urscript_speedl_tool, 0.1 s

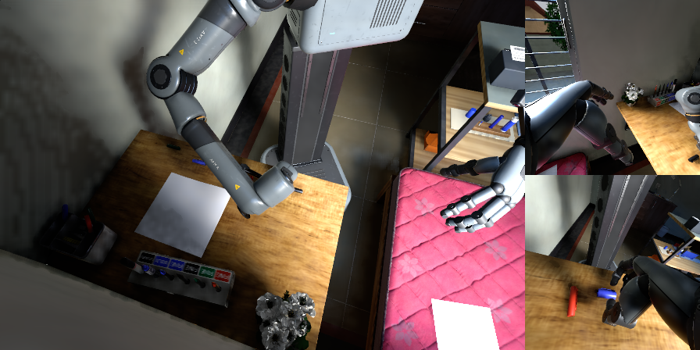R 21 741 411, -24 97 10, 58 7 81, 14, tips 18 25 107, 26 67 109, 6 44 75, -13 40 67. L 357 488 246, -63 77 7, 33 18 92, 96, tips 17 13 122, 29 -106 123, 6 -107 125, -18 -107 121. Base. Camera 754, -1 86 51, 100 1 0

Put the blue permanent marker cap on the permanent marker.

speedl(in_tool([-0.009, 0.001, 0.044, 0.00, 0.00, 0.00]), a=5) # right
rq_move(231) # right
set_thumb([0.000, 0.025, 0.000]) # right
set_index([0.001, -0.030, -0.005]) # right
set_middle([0.000, 0.000, 0.000]) # right
set_ring([0.000, 0.000, 0.000]) # right
speedl(in_tool([0.000, 0.000, 0.000, 0.00, 0.00, 0.00]), a=5) # left
rq_move(0) # left
set_thumb([0.000, 0.000, 0.000]) # left
set_index([0.000, 0.000, 0.000]) # left
set_middle([0.000, 0.000, 0.000]) # left
set_ring([0.000, 0.000, 0.000]) # left
set_base([0.000, 0.000, 0.00])
